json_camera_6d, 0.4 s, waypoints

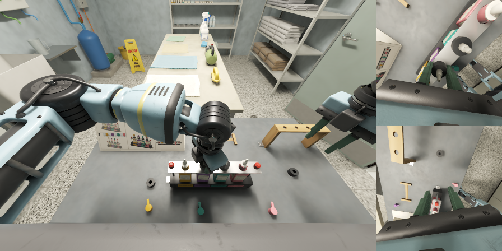R 363 43 344, 0 67 74, 42 67 -61, 42. L 56 132 423, 1 67 75, 42 68 -61, 32. Base. Head 0 48. Camera 1333, 0 -67 -74
{"right": {"position": [0.363, 0.043, 0.344], "rotation": [0.908, -0.310, 0.280, 0.418, 0.673, -0.610], "gripper": 0.042}, "left": {"position": [0.056, 0.132, 0.423], "rotation": [0.908, -0.316, 0.277, 0.420, 0.675, -0.607], "gripper": 0.032}, "base": [0.000, 0.000, 0.000], "head": [0.000, 0.838]}

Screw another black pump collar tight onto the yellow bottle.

{"right": {"position": [0.363, 0.044, 0.344], "rotation": [0.908, -0.310, 0.280, 0.418, 0.674, -0.609], "gripper": 0.042}, "left": {"position": [0.056, 0.131, 0.422], "rotation": [0.911, -0.314, 0.269, 0.413, 0.676, -0.610], "gripper": 0.042}, "base": [0.001, 0.000, 0.000], "head": [-0.001, 0.837]}
